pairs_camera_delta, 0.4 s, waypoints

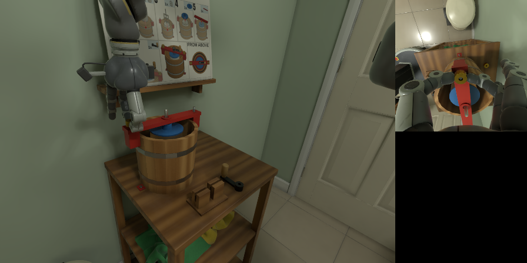R -177 -18 523, -8 89 45, -54 -42 73, 22, tips 0 -25 158, 30 95 176, 0 21 160, -30 95 176. Base. Camera 438, 5 -90 -42

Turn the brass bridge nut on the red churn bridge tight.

position x=-1 y=+1 z=-2 rotation rx=-1.6 ry=+32.5 rz=+15.1 grip=+1 thumb thumb_x=+0 thumb_y=-1 thumb_z=+0 index index_x=+0 index_y=+0 index_z=+0 middle middle_x=+0 middle_y=+1 middle_z=+0 ring ring_x=+0 ring_y=+0 ring_z=+0 | base forward=+1 left=+0 turn_left=+0.0
